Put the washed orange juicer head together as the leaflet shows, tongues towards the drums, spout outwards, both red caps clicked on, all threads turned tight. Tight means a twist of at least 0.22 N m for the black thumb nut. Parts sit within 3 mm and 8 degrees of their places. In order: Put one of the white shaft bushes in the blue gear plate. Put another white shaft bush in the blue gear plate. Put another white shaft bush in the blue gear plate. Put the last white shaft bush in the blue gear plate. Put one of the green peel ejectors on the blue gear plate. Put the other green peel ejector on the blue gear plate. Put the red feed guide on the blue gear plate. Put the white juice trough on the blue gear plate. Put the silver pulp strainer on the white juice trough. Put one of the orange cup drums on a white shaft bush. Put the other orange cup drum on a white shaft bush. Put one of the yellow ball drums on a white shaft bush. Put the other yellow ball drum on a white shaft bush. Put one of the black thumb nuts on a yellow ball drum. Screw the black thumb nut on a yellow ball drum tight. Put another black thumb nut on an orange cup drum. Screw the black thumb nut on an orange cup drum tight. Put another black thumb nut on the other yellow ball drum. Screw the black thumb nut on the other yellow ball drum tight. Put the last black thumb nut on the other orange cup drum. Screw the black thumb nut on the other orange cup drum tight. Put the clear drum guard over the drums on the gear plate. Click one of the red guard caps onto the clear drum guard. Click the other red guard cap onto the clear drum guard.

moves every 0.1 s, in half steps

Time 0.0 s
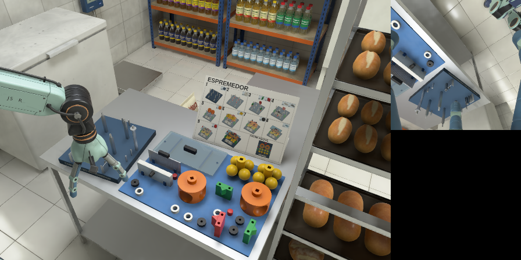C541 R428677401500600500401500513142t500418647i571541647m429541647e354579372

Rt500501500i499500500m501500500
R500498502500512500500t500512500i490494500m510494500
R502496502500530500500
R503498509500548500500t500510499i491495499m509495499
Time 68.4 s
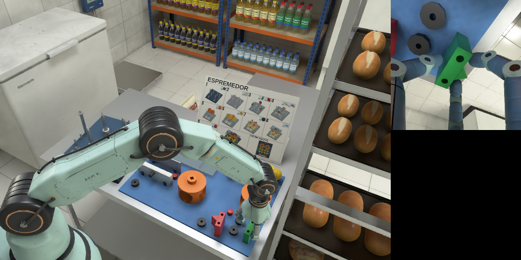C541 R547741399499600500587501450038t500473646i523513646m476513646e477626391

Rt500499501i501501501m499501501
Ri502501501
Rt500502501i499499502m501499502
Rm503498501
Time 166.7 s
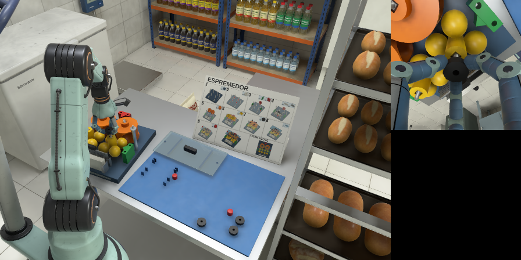C541 R411715494500600500482500402026t500479646i518510645m481511646e421601425

R502516500500500502500
R500516500i472487482m529483480
R500516500
R500516500500508500500
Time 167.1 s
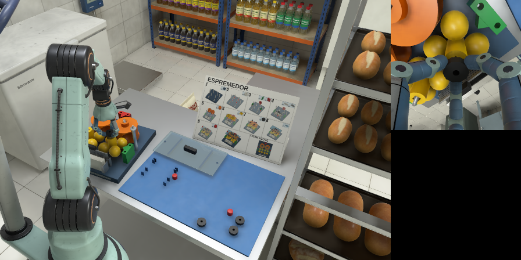C541 R411719494499600499481499402026t500480646i517510645m481511646e421602427

R500510500502546500500
R500504500502586500500
R500500500500604500500
R500500500500608500500
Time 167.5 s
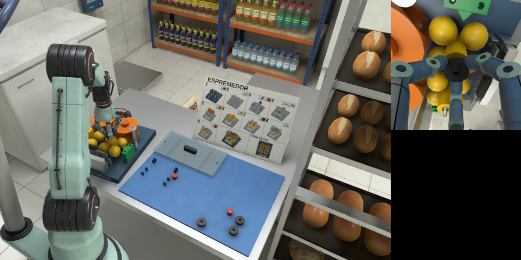C541 R411720494499600500427500432026t500480645i518510646m482511646e421602427

R500500500500606500500
R500500500500608500500
R500500500500606500500
R500500500500608500500
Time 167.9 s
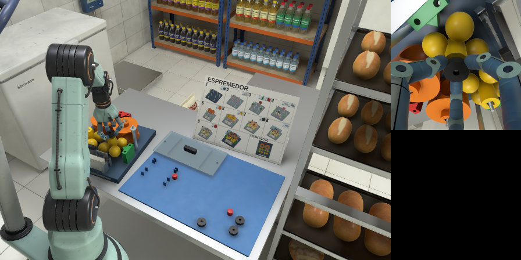C541 R411720494500600501400500507026t500480646i518510646m482511646e421602427

R500500500500608500500i471487481
R498500500500606500500
R498500500500606500500
R500500500500608500500
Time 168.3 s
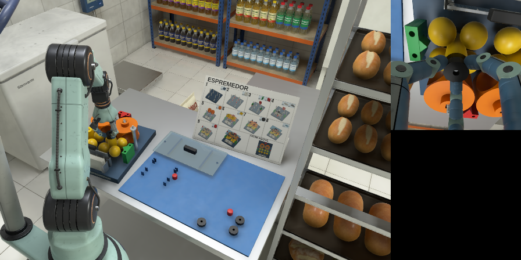C541 R411720494501600500437500578026t500480646i518510645m482511646e421602427

R500500500500608500500
R500500500500606500500
R500500500500606502500
R500500502500606502500t499518491i473490484m526484483
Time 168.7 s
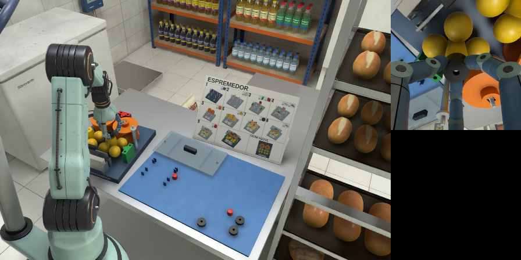C541 R411720494500600500513500599026t500480646i518510646m482511646e421602427

R500500502500608500500t499514494i478493489m521487488
R500500500500608500500t499511496i482495492m518489491
R500502500500608500500t500509497i485496494m515491492
R500502500500606500500t500507497i488497495m513492493
